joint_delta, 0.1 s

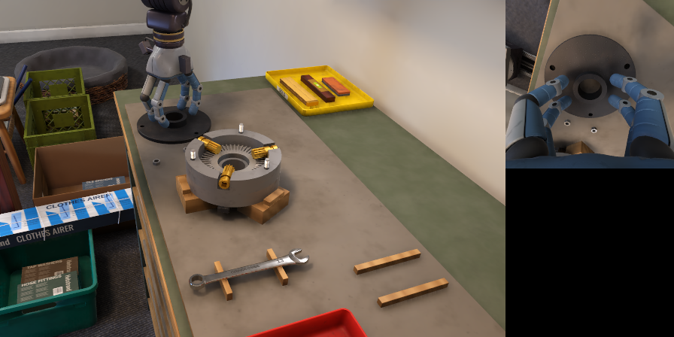R joints -46 42 77 0 62 16, 774 475 44, -1 0 -100, 87 50 -1, 61, tips 18 -39 147, 18 38 147, -18 38 147, -18 -39 147. Torso joints 293. Base. Camera 617 -377 483, 31 77 -56, 94 -35 4

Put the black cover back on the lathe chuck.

R500502510501484504498t500502500i500498500m500498500r500502500
